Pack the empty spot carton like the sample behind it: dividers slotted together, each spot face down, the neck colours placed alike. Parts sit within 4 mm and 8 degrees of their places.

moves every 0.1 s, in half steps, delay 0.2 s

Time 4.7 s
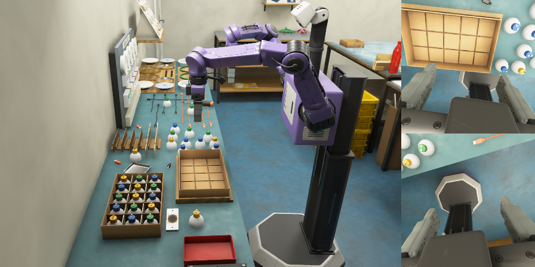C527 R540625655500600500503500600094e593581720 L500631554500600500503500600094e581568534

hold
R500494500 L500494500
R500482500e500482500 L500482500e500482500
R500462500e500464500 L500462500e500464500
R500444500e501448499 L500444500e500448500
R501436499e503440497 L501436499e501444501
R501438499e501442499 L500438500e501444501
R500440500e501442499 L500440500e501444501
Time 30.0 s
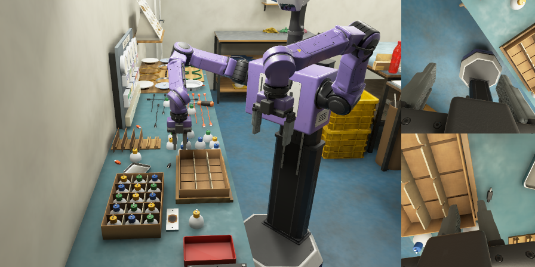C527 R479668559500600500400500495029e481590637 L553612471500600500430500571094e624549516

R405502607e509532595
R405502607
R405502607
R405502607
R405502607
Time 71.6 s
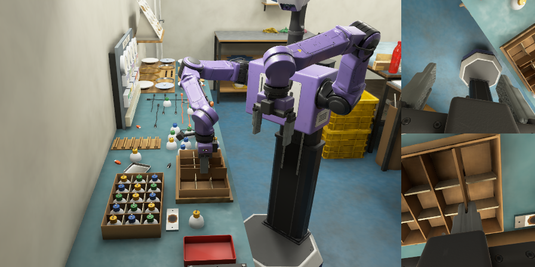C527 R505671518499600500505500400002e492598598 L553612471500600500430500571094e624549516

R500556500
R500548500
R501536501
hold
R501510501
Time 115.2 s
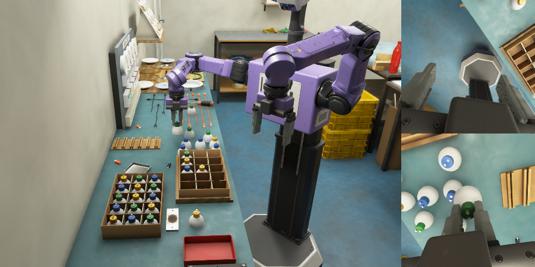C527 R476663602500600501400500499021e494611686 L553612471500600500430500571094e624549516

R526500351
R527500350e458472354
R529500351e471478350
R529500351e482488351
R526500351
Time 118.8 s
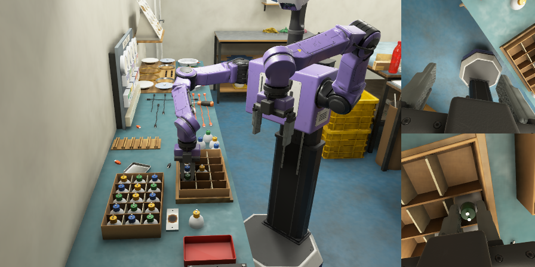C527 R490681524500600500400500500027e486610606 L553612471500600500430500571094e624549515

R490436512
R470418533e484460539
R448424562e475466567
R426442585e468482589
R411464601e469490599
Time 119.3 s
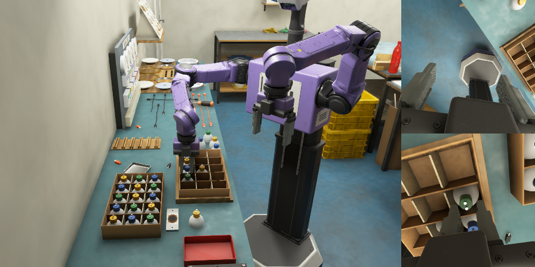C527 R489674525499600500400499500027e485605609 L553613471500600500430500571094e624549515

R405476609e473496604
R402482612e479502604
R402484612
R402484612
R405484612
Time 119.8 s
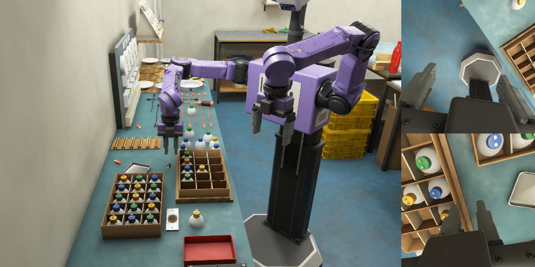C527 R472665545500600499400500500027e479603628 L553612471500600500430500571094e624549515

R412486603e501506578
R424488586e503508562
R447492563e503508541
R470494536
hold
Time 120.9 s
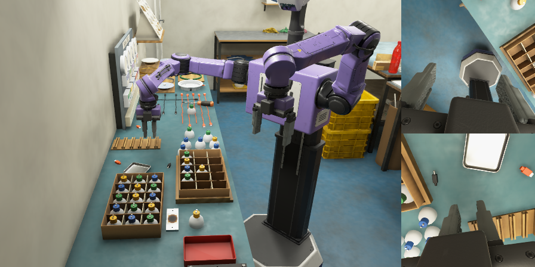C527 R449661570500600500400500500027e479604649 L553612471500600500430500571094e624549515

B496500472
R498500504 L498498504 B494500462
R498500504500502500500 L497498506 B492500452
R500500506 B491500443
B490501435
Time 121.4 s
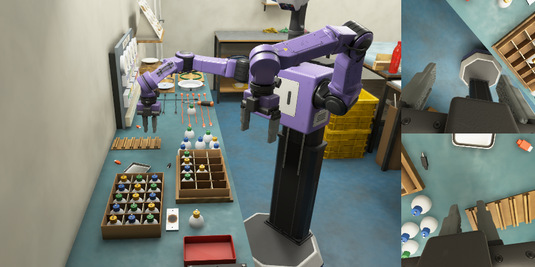C527 R448661586500600500400500509027e483604659 L542613477500600500437500577094e618549516

L499500501 B489501429
B488501425
R501498501 B487501423
R501498501 B487501421
B487501421
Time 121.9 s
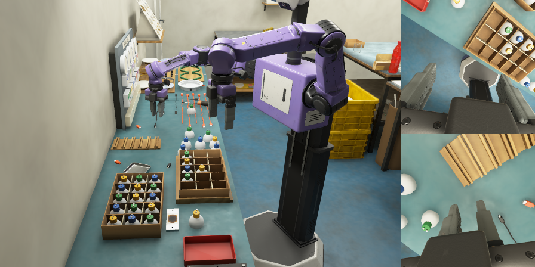C527 R452662631500600500406500535027e504604691 L515613502500600500459500591094e599549519

B488501423
B488501426
B489501431
B490501438
B492501447
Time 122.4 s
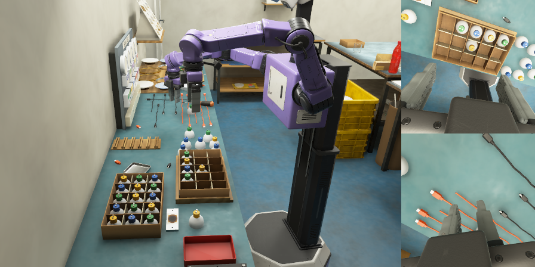C527 R471661678500600500420500561027e538604721 L494613536500600500486500599094e579549529

L500500497 B493500456
R499500496 B495500465
B496500476
L502500496 B498500487
R497500497
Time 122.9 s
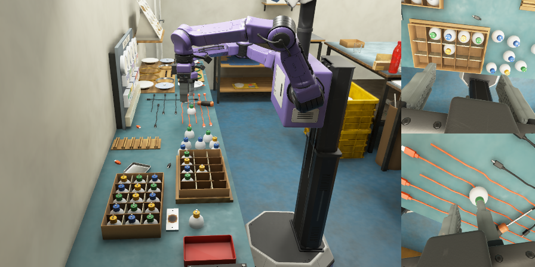C527 R488661703500600500432500573027e564604735 L487612559500600500503500600094e568549538

L500500494
R497500497
hold
hold
hold
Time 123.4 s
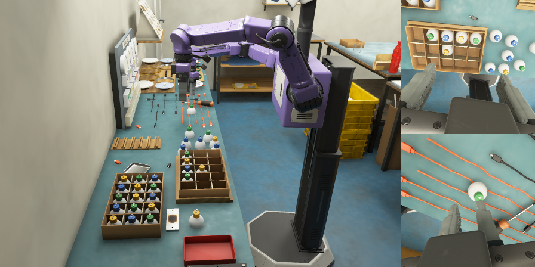C527 R489661704500600500433500574027e567604736 L486612560500600500505500600094e567549539

L501504501
L508526506497500494500e489508494
L520566519493500487500e474520486
L540612534490500477500e454538474
L559650549486502473500e438556462
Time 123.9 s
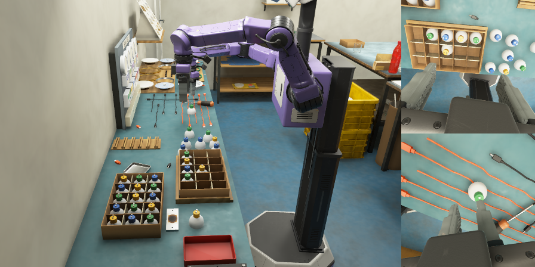C527 R489661704500600500433500574027e567604736 L487614561501600499505501600094e567549539

L580672563484506474500e427574450
L596674575485508481500e424592442
L606658582489510491500e429606435
L604632586497508503500e440616433
L593600586506504516500e455614433
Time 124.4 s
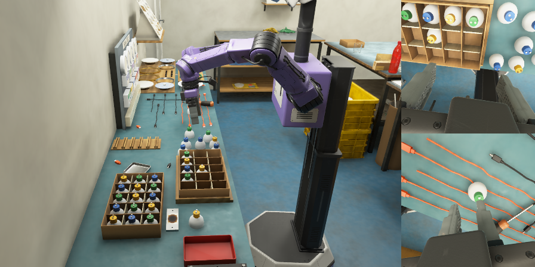C527 R489661704500600500433500574027e567604736 L501645572518598488509510599094e555561531

L576568579515498522500e469610436
L558540569519492526500e481598441
L540520555520490525500e492582450
L525508539518490519500e499560463
L513504523512494513500e501536477
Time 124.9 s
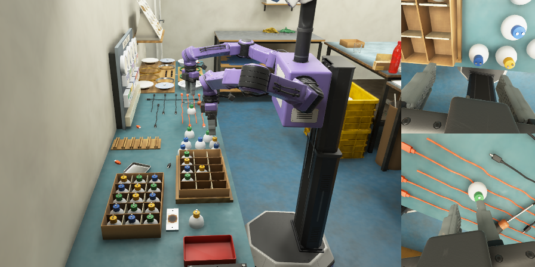C527 R489661704500600500433500574027e567604736 L518663588507600493508506599094e545583519

hold
hold
hold
hold
L500500500500500500460
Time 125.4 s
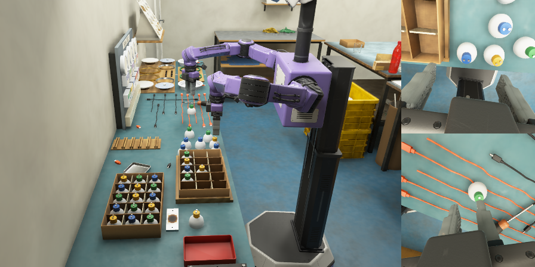C527 R489661704500600500433500574027e567604736 L520664592500600500505500600094e545590514

L500500500500500500460
L500498500500500500460
L500498500500500500481
hold
hold
L501504499
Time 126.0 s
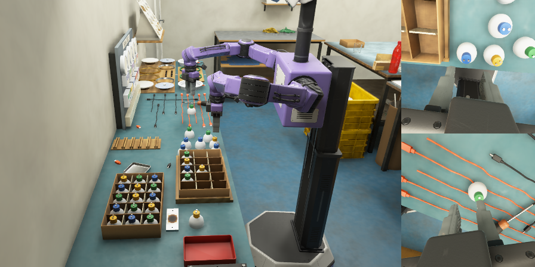C527 R489661704500600500433500574027e567604736 L520663592500600500505500600040e545590514

L501524499
L503550497
L504578496e487540501
L504594496501500499500e484550504
L504590496e486548505
L503576497e488538505
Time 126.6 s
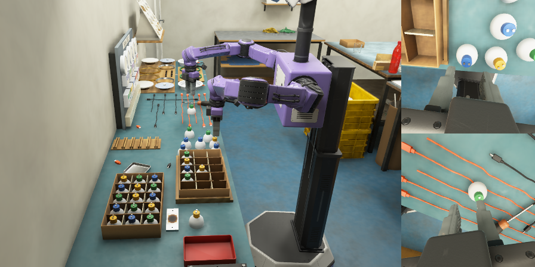C527 R489661704500600500433500574027e567604736 L520668592500600500505500600040e544593515

L501548499500500500500e491526508
hold
hold
hold
hold
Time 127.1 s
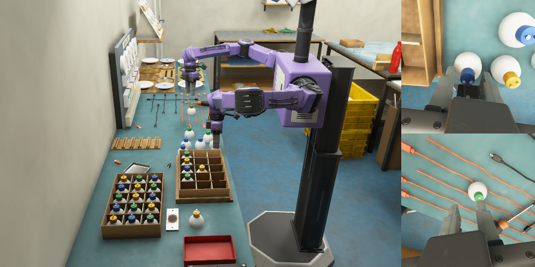C527 R489661704500600500433500574027e567604736 L521684591500600500505500600040e542600515

L501500501500500500478
hold
hold
hold
L500496500
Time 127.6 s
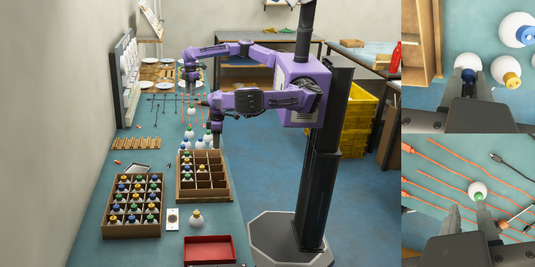C527 R489661704500600500433500574027e567604736 L521684592500600500505500600021e542600516

L500478500500500500496
L499452499
L500418497e516464488
L500398489
L497402459
L495422423
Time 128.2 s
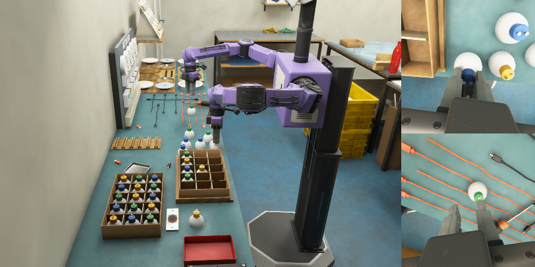C527 R489661704500600500433500574027e567604736 L521675591500600500505500600021e543597515

L493452392e576502414
L491478375e583524410
L491500367e587538414
L491512369e586540426
L493520387e577538439
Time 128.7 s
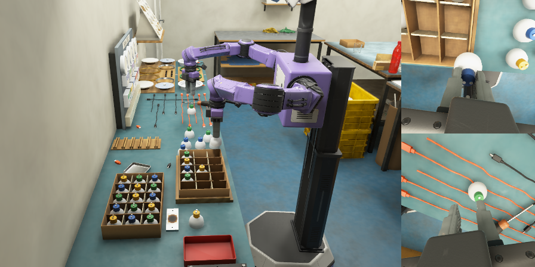C527 R489661704500600500433500574027e567604736 L519663577500600501505499600021e555593502

L495522409e560532459
L495516442
L497510470
hold
hold
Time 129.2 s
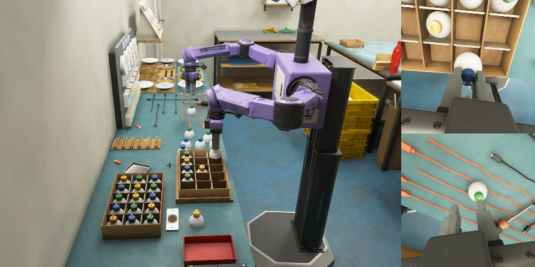C527 R489661704500600500433500574027e567604736 L518666556500600500505500600021e569600490

hold
L501500499
L503508500
L504520502
L504534502
L503540503
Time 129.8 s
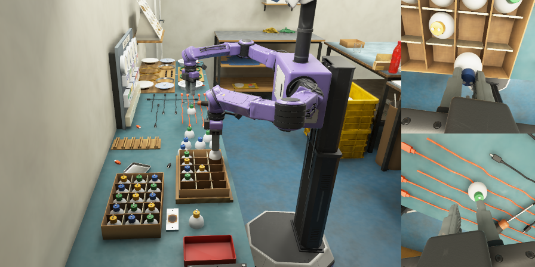C527 R489661704500600500433500574027e567604736 L518667555500600500505500600021e570601490

L501544501
L500550500
L500550500
L499546499
L500534500
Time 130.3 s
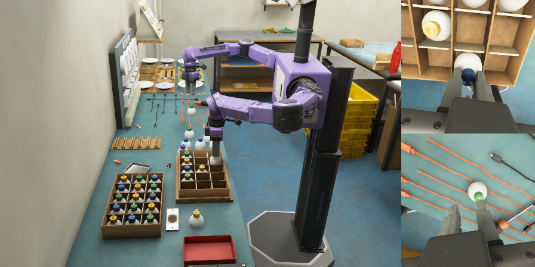C527 R489661704500600500433500574027e567604736 L518675555501600500505500600021e568603490

hold
hold
hold
L500500500
hold
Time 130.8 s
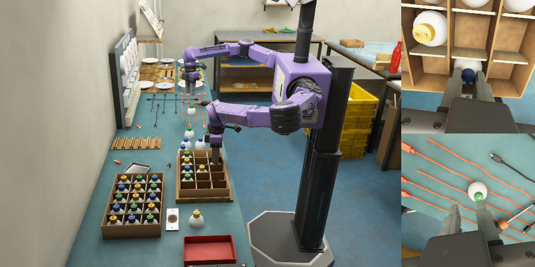C527 R489661704500600500433500574027e567604736 L518681555500600500504500600021e567604491

L500500500500500500510
L500500500500500500506
hold
hold
hold
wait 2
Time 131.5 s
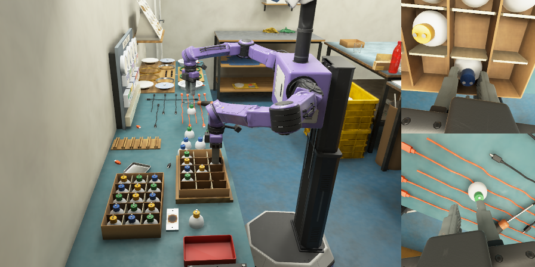C527 R489661704500600500433500574027e567604736 L518681555500600500505500600031e567604491

hold
L500496500
L500474500
L496450504e504490499
L475430523e481476515
L453426546e452468533
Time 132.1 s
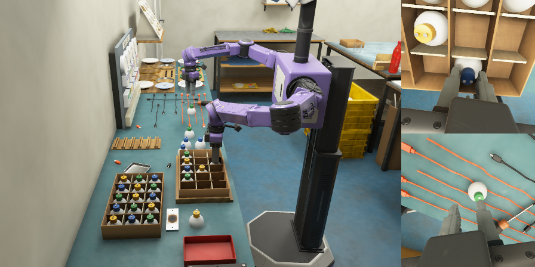C527 R489661704500600500433500574027e567604736 L518680555500600500505500600027e567604491

L426444573
L410470591
L398490602
L395498605e401490608
L395500608
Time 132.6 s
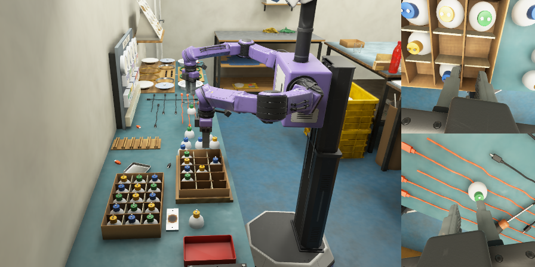C527 R489661704500600500433500574027e567604736 L506668566501600500505500600027e557598499

L398502605
L410502591
L428502575
L453502546
hold
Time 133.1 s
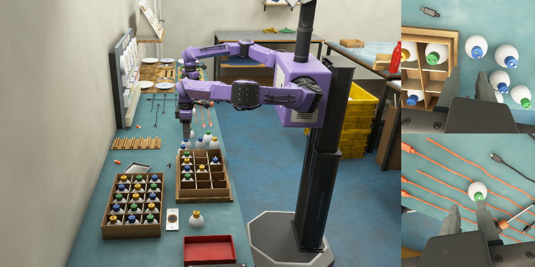C527 R489661704500600500433500574027e567604736 L486668586501600499505501600027e539596522

hold
L497500500
L500500500501500501500
hold
hold
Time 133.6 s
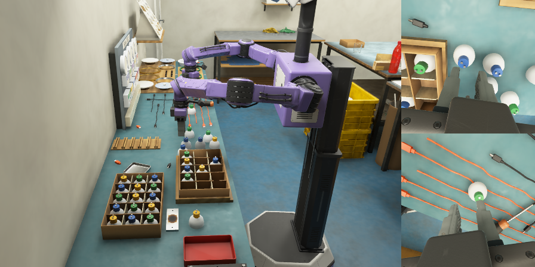C527 R489661704500600500433500574027e567604736 L482668591501600500505500600027e536597529

hold
L503516494500500500513e499512496
L505536490e500524489
L508558488e498530491
L506570489e499536490
L505568490
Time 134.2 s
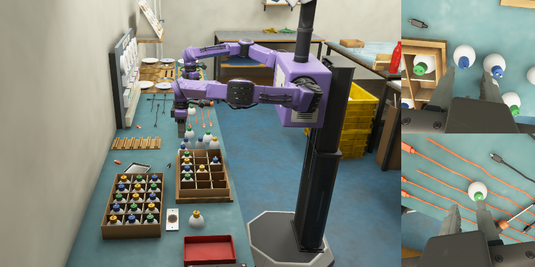C527 R489661704500600500433500574027e567604736 L482671590500600500505500600040e536598528

L503558494
L500538497
hold
hold
hold
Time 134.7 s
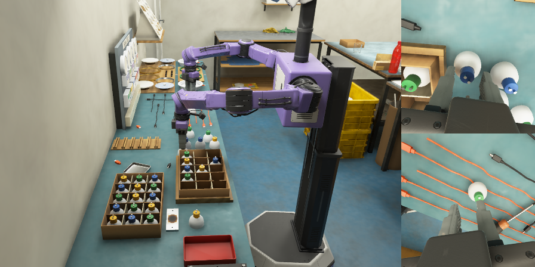C527 R489661704500600500433500574027e567604736 L483682589501600500505500600040e535604527

hold
L503500500500500500477
hold
hold
hold
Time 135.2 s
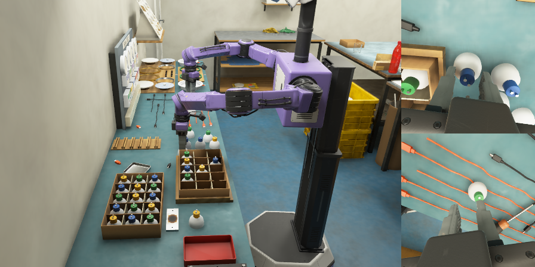C527 R489661704500600500433500574027e567604736 L483684589500600500505500600023e535605527

L500496500
L500476500
L499452499
L500420497e510464488
L500398492500498500500e513456485
L504400466500490500500e523456468
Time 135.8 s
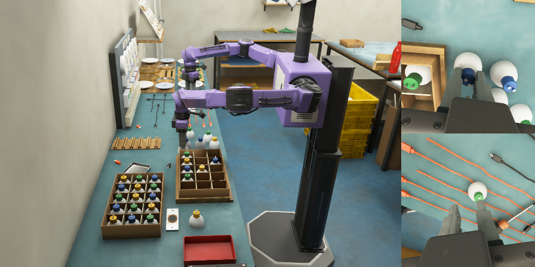C527 R489661704500600500433500574027e567604736 L483679589500600500505500600021e535603527

L508420438500478500500e532460452
L511452406500466500500e544476430
L513476382500458500500e551486420
L515492369499456499500e557496417
L517498365499454499500e561502419
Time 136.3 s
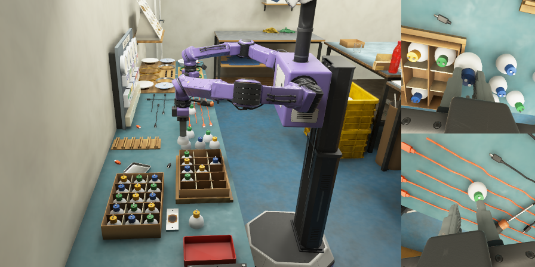C527 R489661704500600500433500574027e567604736 L484663578499600501492499600021e540595520

L517500365499454499500
L515500366499452499500
L514500365500452500500
L515500366500454500500e567514440
L517502365500454500500e566522445
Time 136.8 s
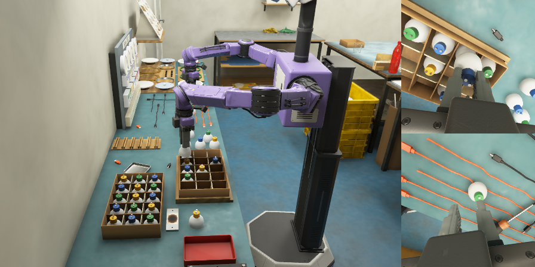C527 R489661704500600500433500574027e567604736 L487663551500600500460500592021e553595503

L517504365499454499500e560524453
L515508366499454499500
L514514373499456499500
L511518391500460500500
L511518414500468500500
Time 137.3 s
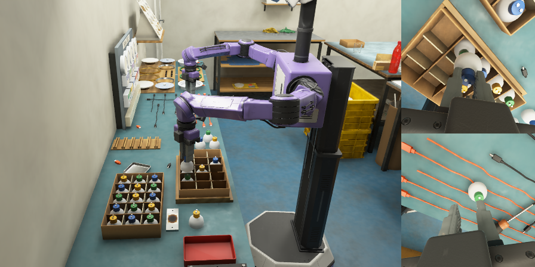C527 R489661704500600500433500574027e567604736 L490664524500600500433500574021e566599492

L506512445500480500500
hold
hold
hold
L500500500
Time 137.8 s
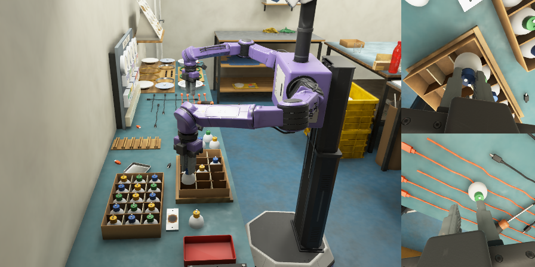C527 R489661704500600500433500574027e567604736 L491666510500600501421500562021e572601489

hold
L500508500
L497522497
L497534497
L497540497
L500544500
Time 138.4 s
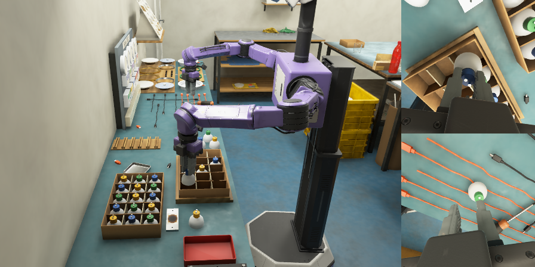C527 R489661704500600500433500574027e567604736 L491668510500600501421500562021e572601489

L501550501
L501550501
L501546501e497518500
L501534501e497514500
hold
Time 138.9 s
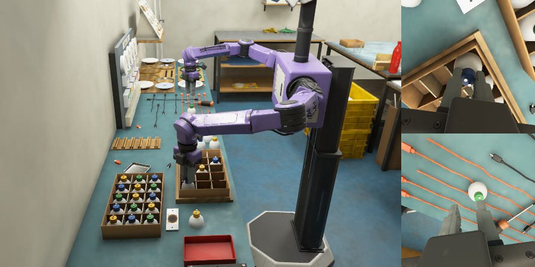C527 R489661704500600500433500574027e567604736 L491677510500600501421500562021e570603489

hold
hold
hold
L500500500500500500510
L500500500500500500506
